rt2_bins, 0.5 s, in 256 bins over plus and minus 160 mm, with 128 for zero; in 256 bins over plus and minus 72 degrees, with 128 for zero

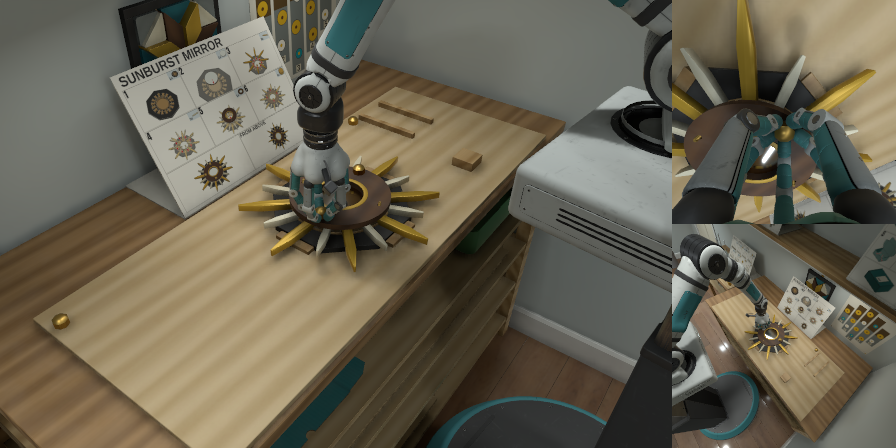R 538 184 65, 0 0 -100, 100 0 0, 19, tips 0 -17 146, 17 -5 147, 12 14 146, -10 15 147, -17 -6 147. Base. Camera -102 817 743, 54 -57 -62, -72 -69 1

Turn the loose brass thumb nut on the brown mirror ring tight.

0 128 128 128 128 128 28 248 128 128 128 128 128 128 128 128 128 127 128 128 128 128 128 128 128 128
